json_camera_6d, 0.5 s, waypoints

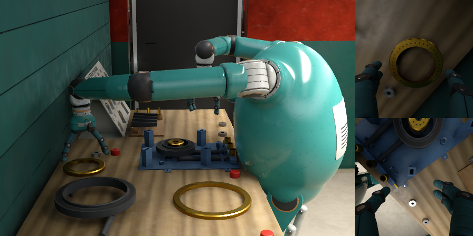R 103 -37 1828, -1 96 27, -84 -15 52, 90, tips 0 -59 146, 12 48 147, -12 49 147. L -323 126 1613, 2 96 28, -87 16 -47, 126, tips 0 75 145, 12 -74 147, -12 -74 146. Base. Camera 628, 0 -96 -28
{"right": {"position": [0.103, -0.037, 1.828], "rotation": [-0.539, 0.221, -0.813, -0.843, -0.152, 0.517], "gripper": 0.090, "thumb": [0.000, -0.059, 0.146], "index": [0.012, 0.048, 0.147], "middle": [-0.012, 0.049, 0.147]}, "left": {"position": [-0.323, 0.126, 1.613], "rotation": [0.494, 0.236, -0.837, -0.869, 0.159, -0.468], "gripper": 0.126, "thumb": [0.000, 0.075, 0.145], "index": [0.012, -0.074, 0.147], "middle": [-0.012, -0.074, 0.146]}, "base": [0.000, 0.000, 0.000]}

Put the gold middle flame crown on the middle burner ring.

{"right": {"position": [0.138, -0.049, 1.866], "rotation": [-0.539, 0.231, -0.810, -0.842, -0.154, 0.517], "gripper": 0.060, "thumb": [0.000, -0.041, 0.146], "index": [0.012, 0.035, 0.147], "middle": [-0.012, 0.035, 0.147]}, "left": {"position": [-0.332, 0.133, 1.617], "rotation": [0.513, 0.235, -0.826, -0.858, 0.155, -0.489], "gripper": 0.126, "thumb": [0.000, 0.075, 0.146], "index": [0.012, -0.074, 0.147], "middle": [-0.012, -0.074, 0.146]}, "base": [0.000, 0.000, 0.000]}
